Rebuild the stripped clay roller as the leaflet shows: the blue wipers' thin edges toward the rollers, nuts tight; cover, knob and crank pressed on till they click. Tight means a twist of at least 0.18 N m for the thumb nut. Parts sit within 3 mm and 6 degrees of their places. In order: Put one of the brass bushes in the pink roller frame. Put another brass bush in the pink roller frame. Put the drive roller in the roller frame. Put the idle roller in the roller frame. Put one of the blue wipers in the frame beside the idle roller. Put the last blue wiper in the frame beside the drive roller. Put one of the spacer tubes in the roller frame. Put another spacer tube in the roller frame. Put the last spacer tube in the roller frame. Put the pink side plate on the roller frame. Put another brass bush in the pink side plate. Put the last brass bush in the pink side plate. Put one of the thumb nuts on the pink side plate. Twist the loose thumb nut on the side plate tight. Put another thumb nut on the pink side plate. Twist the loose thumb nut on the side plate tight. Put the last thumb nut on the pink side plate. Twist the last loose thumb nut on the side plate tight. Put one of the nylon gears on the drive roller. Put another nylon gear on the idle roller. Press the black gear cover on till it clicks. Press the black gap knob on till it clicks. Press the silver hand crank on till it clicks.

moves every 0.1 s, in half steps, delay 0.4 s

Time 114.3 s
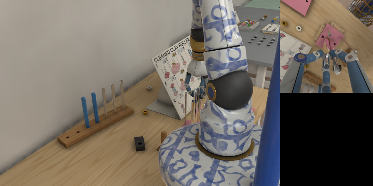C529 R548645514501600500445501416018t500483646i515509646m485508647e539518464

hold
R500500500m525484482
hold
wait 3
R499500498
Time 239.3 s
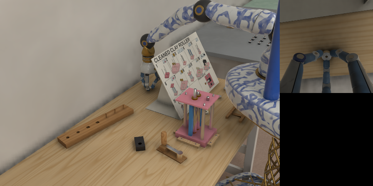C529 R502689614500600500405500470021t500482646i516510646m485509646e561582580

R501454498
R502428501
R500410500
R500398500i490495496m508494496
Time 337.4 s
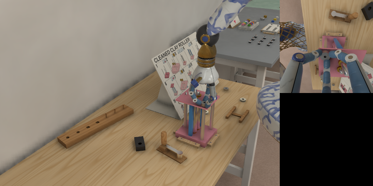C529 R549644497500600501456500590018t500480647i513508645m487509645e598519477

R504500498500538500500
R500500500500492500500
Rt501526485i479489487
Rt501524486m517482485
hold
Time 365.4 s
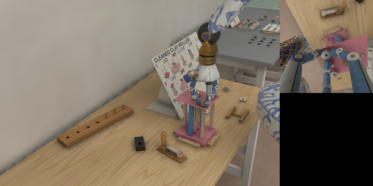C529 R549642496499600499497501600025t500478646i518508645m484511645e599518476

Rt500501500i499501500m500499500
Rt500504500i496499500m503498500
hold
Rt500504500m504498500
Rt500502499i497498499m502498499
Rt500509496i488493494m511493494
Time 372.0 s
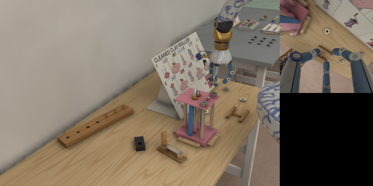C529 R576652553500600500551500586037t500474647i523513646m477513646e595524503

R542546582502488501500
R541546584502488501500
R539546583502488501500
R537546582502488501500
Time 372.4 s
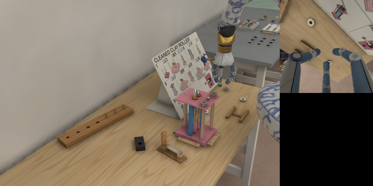C529 R585663571500600500542501591037t500474647i523513646m477513646e594533520

R537544579502488501500
R531536566503490499500
R525528550503492499500
R512514525
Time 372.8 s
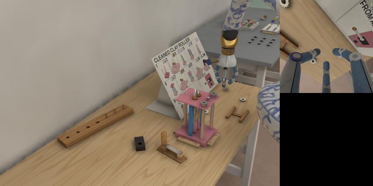C529 R594673589500600499533501594037t500474647i523513646m477513646e598545536

R503504509
R500500500502500501500
hold
hold
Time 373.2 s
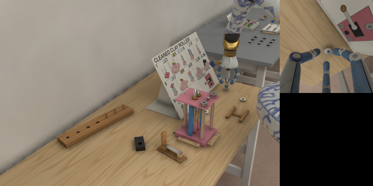C529 R600681601500600499526501596037t500474647i523513646m477513646e603556547

R499518502
R501536503e492528509
R501536503
R500526500
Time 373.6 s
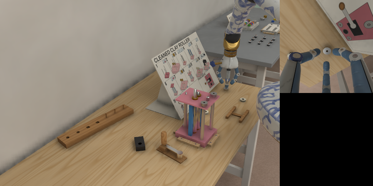C529 R601681602500600500526500596037t500474647i523513646m477513646e603557548

R500514500
hold
R500500500
Rt500503500i498499500m502499500
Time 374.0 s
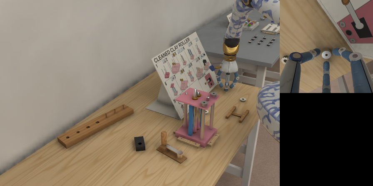C529 R601687602500600500526500597037t500474647i523513646m477513646e602561549

Rt500505500i496498500m504498500
Rt500505500
Rt500505500i496498500m504498500
Rt500505500i496498500m504497500
Rt500505500i496498500m504497500
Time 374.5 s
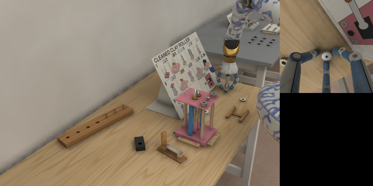C529 R601688602500600500526500597035t500475647i523513646m478513647e602563550

Rt500501500i496498500m504497500
Rt500501499i499499499m501500499
Rt500506497i494496497m506497497
Rt500510495i489493494m511494494
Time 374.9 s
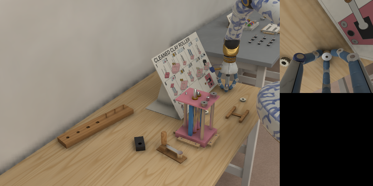C529 R601688602500600500526500597024t500481647i518511647m483510647e602563550

Rt500512495i486492493m514492493
hold
hold
R497478498500498500500i486491493
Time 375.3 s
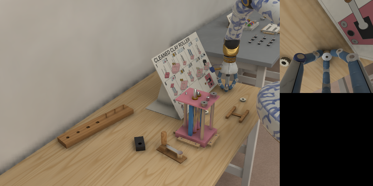C529 R601688602500600500526500597022t500482646i518510647m484509646e602563550

R494454491500492500500
R478440471500474500500
R462434452500456500500
R449436436500444500500
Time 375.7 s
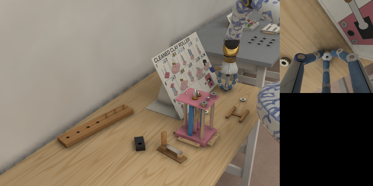C529 R601688602500600500526500597020t500484646i517510646m485508646e602563550

R441444426500434500500
R439450422498430499500
R437450421498428499500
R437448421500428500500m513494494
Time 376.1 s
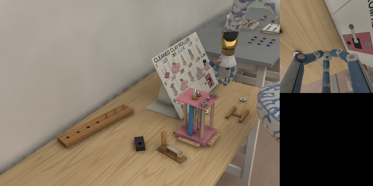C529 R594675595499600501502499600020t500483646i517510646m485508646e602551544

R438450424500430500500
R438450424498430499500
R439450422498430499500
R439450422500430500500
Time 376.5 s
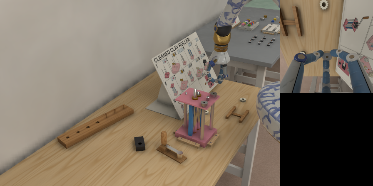C529 R581663578499600500452499588020t500483646i517510646m485508646e600538532

R439450422500430500500
R438450424498430499500
R438450424498430499500
R439450425500432500500
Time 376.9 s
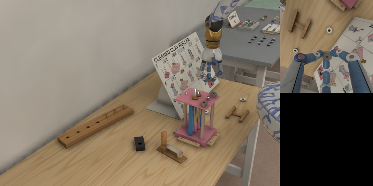C529 R567652561499600500414499551020t500483646i517510646m485509646e600528520

R439450422500430500500
R437454421500430500500e496492466
R438460424500430500500
R443484427498434499500
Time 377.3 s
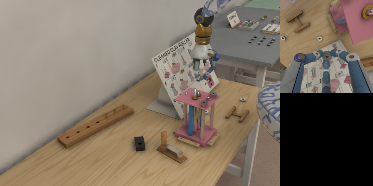C529 R553641544500600500400500499020t500483646i517510646m485509646e602523511

R448510437498442499500
R464532460499462502500t500509496i485491492m513495493
R486540481499484502500
R499526494499496502500
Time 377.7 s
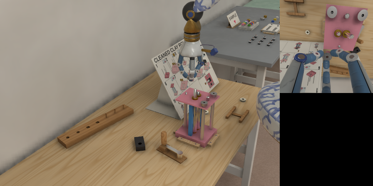C529 R540632527500600501414500448020t500483646i517510646m485509646e601520503

R500510500
hold
hold
R510504499
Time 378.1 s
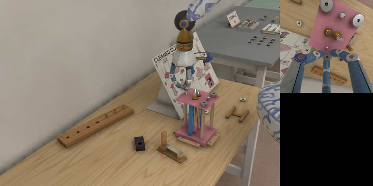C529 R534639519501600500429500429020t500483646i518510646m485509646e595524504

R519508496
R516506498i485492492m511493494
R506502499
hold
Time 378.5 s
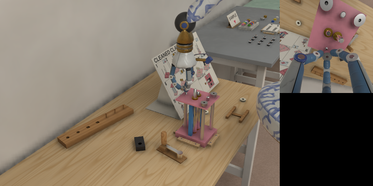C529 R534639519500600500429500429020t500483646i518510646m486510646e595525504

hold
R500500500
hold
hold
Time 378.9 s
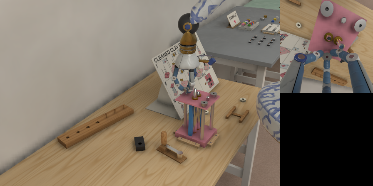C529 R536641519500600500429500430020t500483646i518509646m486510646e596524504

R500504500
R500508500
R500508500t501510495i485493492m510492494
R500508500
R500508500
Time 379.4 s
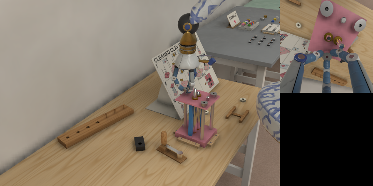C529 R536641519500600500429500430020t500483646i518509646m486509646e596524504

R500506500
R500504500t501510496m513495494
hold
hold
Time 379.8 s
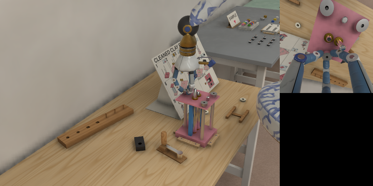C529 R536643519500600500429500430020t500483646i517510646m484508646e595525504

R501500498500548500500t501511495i485490492m515494493
R503498499500598500500i484489491
R503500499498616499500t501512495m515492492
R503500499498616499500t501511495i483491491m514490492
R503500499498616499500
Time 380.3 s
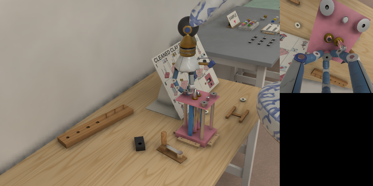C529 R536643519500600500426500433020t500484646i517511646m484508646e595525504

R503500499500608500500
R503500499500568500500
R502500501500524500500
Rt501511495i482492491m513488492
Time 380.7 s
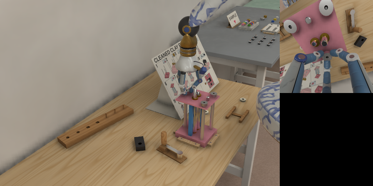C529 R536643519500600499403500524020t500484646i517509646m486511646e592524497

hold
R500500500t501508496i486495493m510491494
R500500500501496498500t500503499i495498498m504497498
R499498497500488500500t500499500i501500500m500501500
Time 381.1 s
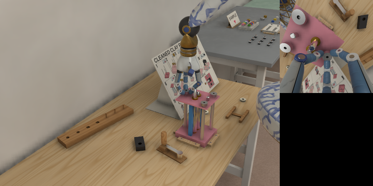C529 R536643519499600500415500552020t500484646i518509646m486510646e592524495

R499498497500450500500t500499500i501500500m499501500e503500507
R498498499500408500500t500498500i502500500m499501500
R498500499500390500500i502500500
R500500500502386501500m501501499
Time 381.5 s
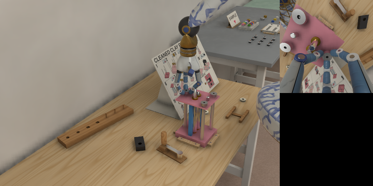C529 R536643519500600500414500550021t500483646i518510646m485510646e592524495

R500498500502386501500i499500500m501501499
R500498500500394500500t500501500i498500500m500499500
R500500500500434500500i496499500m499499500
R500500500500482500500t500502499i498500499m501498499
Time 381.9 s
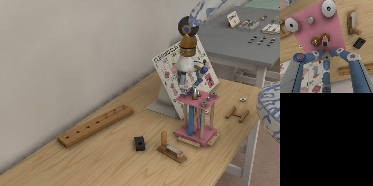C529 R536643518500600500401500485026t500481647i520510646m482511647e593524498

R500500500500544500500t500507497i493496496m508495496
R500500500498594499500t500509496i490495495m511493495
R501500498498614499500t500507497i493496497m508494496
R501500498500616500500t500508497i491497497m509492496e488498464
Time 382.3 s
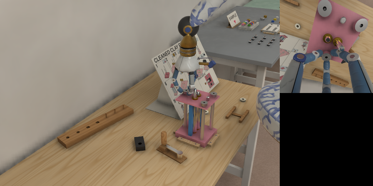C529 R536643518500600500428500431025t500481647i518510646m482511646e595525504

R500500500500616500500t500509496i490496495m511491494
R500500500500608500500t500507497i491496496m509493496
R502500501500566500500t500502499i497499499m503498499
R502500501500512500500t500499500i501500500m499500500
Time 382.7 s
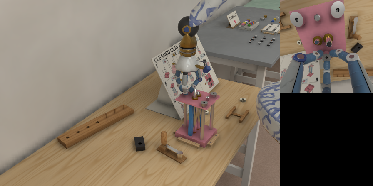C529 R536643518500600500400500502021t500483646i516508645m483511646e593524498

R502500501500452500500t500498500i501501500m498501500
R500500500500408500500
R500500500500390500500
R500500500502388501500
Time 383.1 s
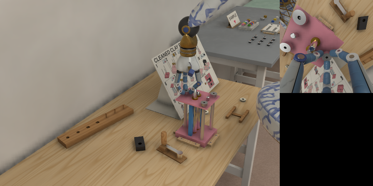C529 R536643518500600500414500550022t500483646i517509645m484512646e592524494

R500498500502386501500m501500500
R500498500500394500500t500501501i500501502m500498501
R500500500500434500500i498499502m502497501
R499500502500482500500t500499500i498499501m503497500
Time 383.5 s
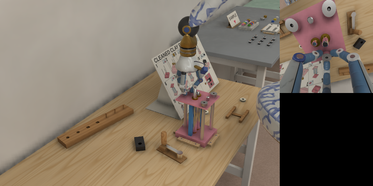C529 R536643518500600500401500485025t500481646i518510645m482512646e593524499

R500500500500544500500t500504498i495498497m505497497
R500500500498592499500t500508496i492495495m509495495e489496469
R500500500498612499500t500506497i494497496m506495496
R500500500500618500500t500507497i492496495m508493495
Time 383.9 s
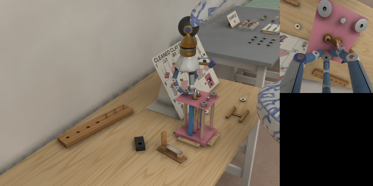C529 R536643518500600500428500431024t500481647i517510647m482511647e595525504

R500500500500618500500t500508496i489496494m510492494
R500498500500608500500t500507497i491496496m508493496
R502498501500566500500t500502499i497499499m503498499
R502498501500512500500t500499500i501500500m499500500
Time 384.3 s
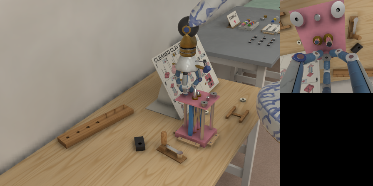C529 R536643518500600500400500491021t500482646i516508646m484511646e593524499

R502498501500452500500t500498500i501501500m498501500
R500498500500408500500
R500500500500390500500
R500500500502386501500i500499500
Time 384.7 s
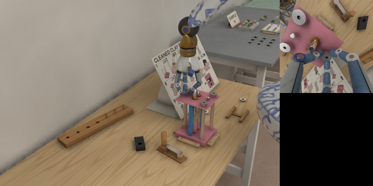C529 R536643518500600500414500550022t500482646i517508646m484512646e591524494

R500500500502386501500m501500500
R500498500500394500500t500500501i499500501m500498501
R500498500500432500500t500502501i497500501m502497501
R500500500500482500500
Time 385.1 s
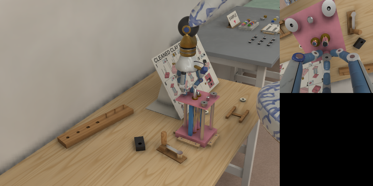C529 R536643518500600500401500485025t500481646i518510646m482512646e593524499

R501500498500544500500t500503499i495497498m505496498
R500502500498592499500t500507496i490494494m510494494
R500502500498614499500t500508496i489494494m511493494
R500500500500618500500i490495495e488498464
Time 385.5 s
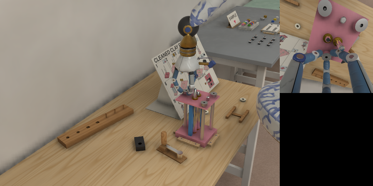C529 R536643518500600500428500431023t500481647i517509647m482511647e595525504

R501500498500616500500t500509496i487494494m512491494
R503500499498608499500t500510495i486493492m513490492
R502500501498568499500i486493492
R502500501500524500500i485493492
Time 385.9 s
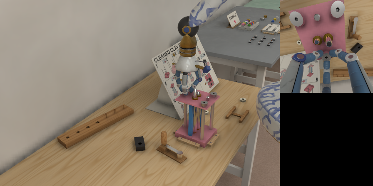C529 R536643518500600500400500491020t500482646i516508646m484511646e593524500

hold
hold
R503498499500496500500t500508497i488495495m510492495
R503498499500486500500t500503499i496498498m503497498
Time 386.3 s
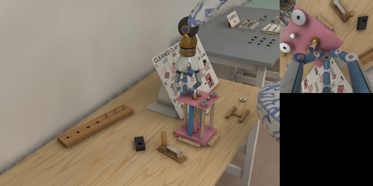C529 R536643518500600499414500552020t500483645i516508646m484510645e591524495

R502500501500448500500t500499500i501500500m499500500
R502500501502408501500t500498500i501500500m499501500
R502498501502390501500i501500500
R500498500502386501500
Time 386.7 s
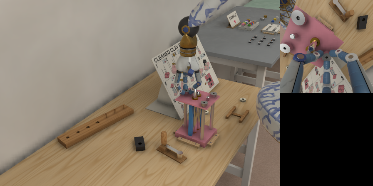C529 R536643518499600500414500551020t500483645i516509646m484510646e591524494

R500500500500386500500i500499499
R500500500500394500500t500501501i498499500m499500500
R500500500500432500500t500501500i496498499m503497499
R500498500500482500500t500506498i490495496m509494496
